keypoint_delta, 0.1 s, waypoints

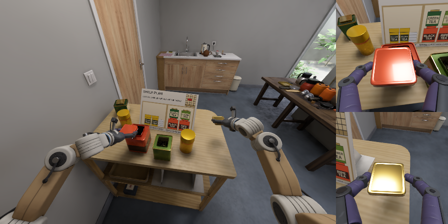R 326 463 508, -1 58 82, 100 0 1, 65, tips 0 -49 146, 0 32 147. L -221 457 414, 17 58 80, 98 0 -21, 75, tips 0 48 146, 0 -44 146. Base. Head 0 38. Camera 1496, 0 62 79, 100 0 0

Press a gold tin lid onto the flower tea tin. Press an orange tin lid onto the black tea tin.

R502500500514501500485501499t500532495i500458482 L502499500486501503514501496t500468495i500543488 B481454529 E499501
